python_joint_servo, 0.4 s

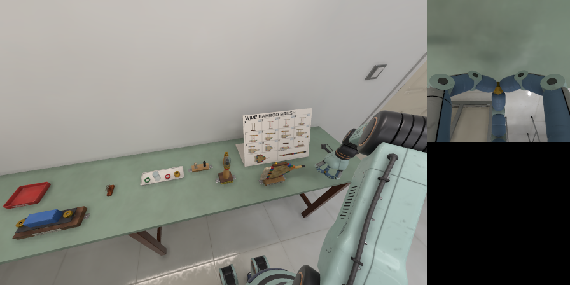R joints 52 45 80 10 48 61, 344 -478 51, 2 -2 -100, -50 -86 1, 7, tips 0 -12 131, 10 5 131, -10 5 131. Torso joints 246. Base. Camera 55 191 698, 70 -16 -70, -22 -98 0
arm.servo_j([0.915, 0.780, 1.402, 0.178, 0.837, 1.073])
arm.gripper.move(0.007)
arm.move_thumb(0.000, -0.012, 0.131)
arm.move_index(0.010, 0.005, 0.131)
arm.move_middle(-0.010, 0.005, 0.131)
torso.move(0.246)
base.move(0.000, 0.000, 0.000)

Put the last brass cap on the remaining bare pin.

arm.servo_j([0.872, 0.550, 1.754, 0.224, 0.636, 1.065])
arm.gripper.move(0.000)
arm.move_thumb(0.000, -0.002, 0.124)
arm.move_index(-0.005, -0.003, 0.119)
arm.move_middle(0.005, -0.003, 0.119)
